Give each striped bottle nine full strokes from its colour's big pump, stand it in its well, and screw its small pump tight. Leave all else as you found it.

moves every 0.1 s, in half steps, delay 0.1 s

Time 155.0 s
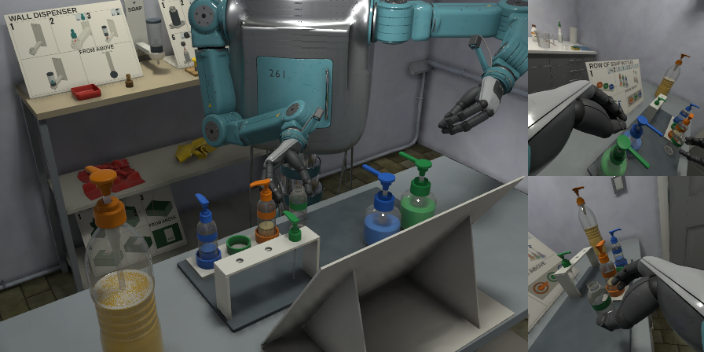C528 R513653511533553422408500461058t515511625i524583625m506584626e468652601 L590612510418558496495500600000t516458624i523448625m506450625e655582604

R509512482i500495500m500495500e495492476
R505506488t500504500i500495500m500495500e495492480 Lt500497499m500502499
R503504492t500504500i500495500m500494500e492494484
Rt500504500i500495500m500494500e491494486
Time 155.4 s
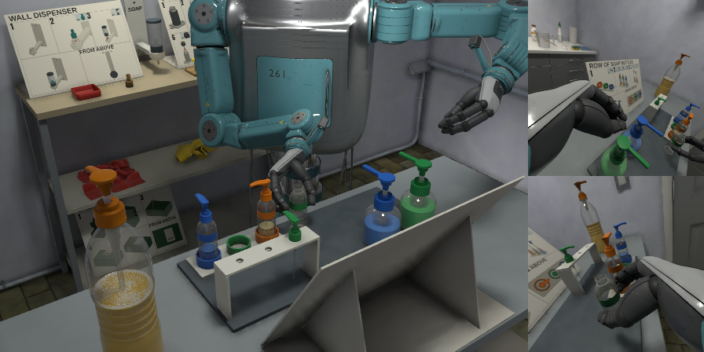C528 R515656507533553422408500461047t516516625i524577625m506578626e467650596 L590612510418558496495500600000t516458624i524448625m507450625e655582604

R502502499t499504500i500495500m500494500e489494487 Lt500498499m499501500
Rt499504500i500495500m500494500e489494487
R500502500t500504500i500496500m500494500
Rt500505500i500495500m500497500 Lm500502499
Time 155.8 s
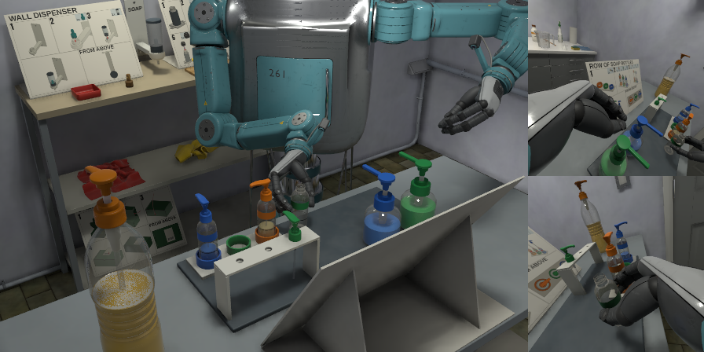C528 R515656507533553422408500461036t515520625i524571625m506571626e465649594 L590612510418558496495500600000t516458624i523448625m506450625e655582604

Rt500500499i500495500m500500499
Rt500502499i500499500m500497499
Rt501512498i499496499m500493498
R500496500t502523495i499493498m500489497e494496492 L496500500
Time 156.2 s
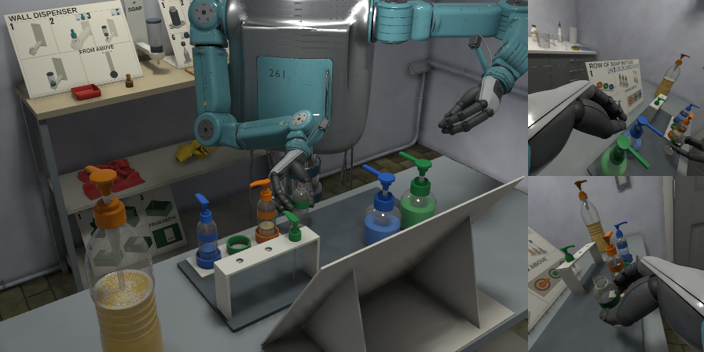C528 R515656507533553422408500461035t515519624i524569626m506570625e465649594 L590612510418558496495500600000t516458624i523448625m506450625e655582604

R506478504500498500500t502528492i499489497m499486495e489490478 L479498502
R519464506500492500500i499488497e489484468 L462500501
R546474517500482500500m499485494e487480464 L467520501
R571492528500472500500i498487497e496482473 L478542500
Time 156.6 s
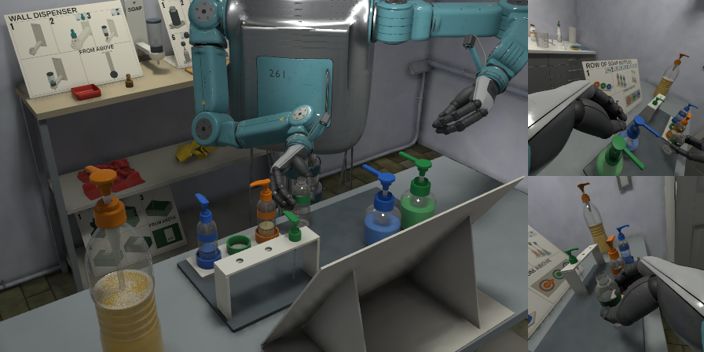C528 R518651508536553424410500457031t516523624i524569625m506569626e463646588 L585612510418558496495500600000t516458624i523448625m506450625e655581601

R586500534500466500500e497480470 L487548500
R588502535500464500500e497470457 L491544500
R586504536500464500500e502470459 L493536499
R588504535502464499500e515482477 L493526499
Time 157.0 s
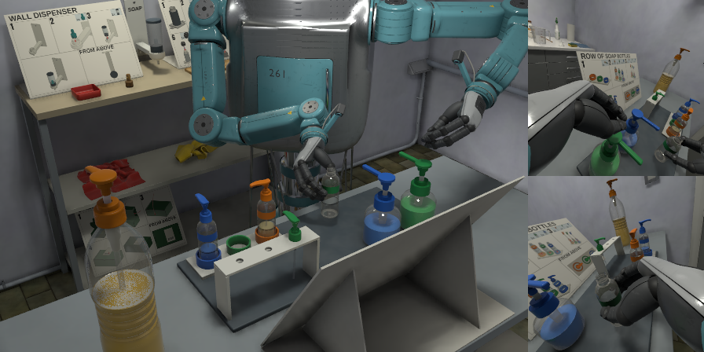C528 R537651516553553434423499436031t516523624i524568626m506569625e463641580 L582622510418557496495500600000t516458624i523448625m506450625e655582598

R588504535502464499500e523492489 L496514502
R585502532500466500500e525492492
R577502529500468500500e524492495
R569500527500472500500e524492495 L500500500
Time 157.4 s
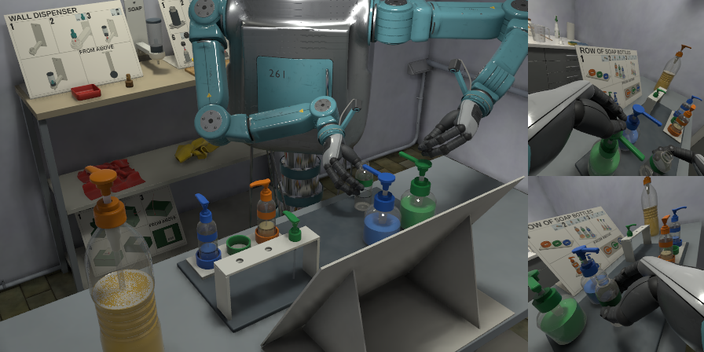C528 R556652524568553450441499419031t516523624i524568626m506569625e469639579 L581624510418557496495500600000t516458624i523448625m506450625e655582598

R558504514500478500500e523492493
R547504501502484499500e522490491
R534506488502490499500
R522506481
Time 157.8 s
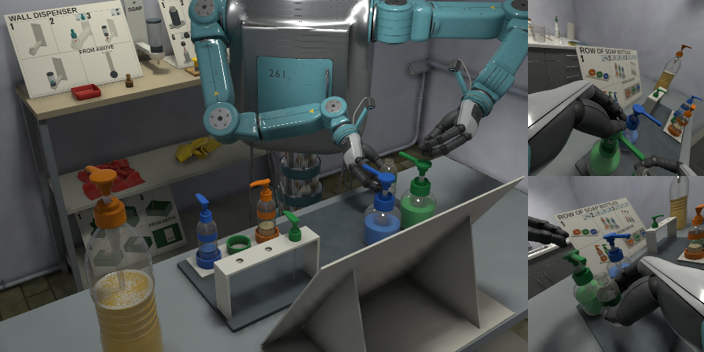C528 R569653526575554461454500411031t516523624i524568626m506569625e474637577 L581625510418558496495500600000t516458624i523448625m506450625e655582598

R509504487
R502502495
hold
hold
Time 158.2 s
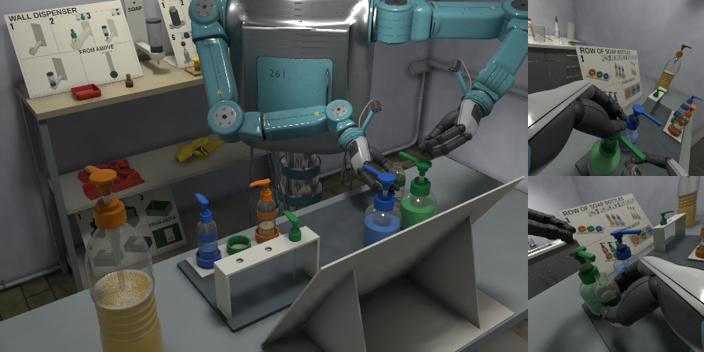C528 R571654524575553462455500411031t516523624i524568626m506569625e475637577 L581625510418558496495500600000t516458624i523448625m506450625e655582598

R502502495503500501500t500526493i499487496m500486495 L500506500
R502504490506500504500 L499512498
R502504490506500504500 L499514498
R502502495 L499516498
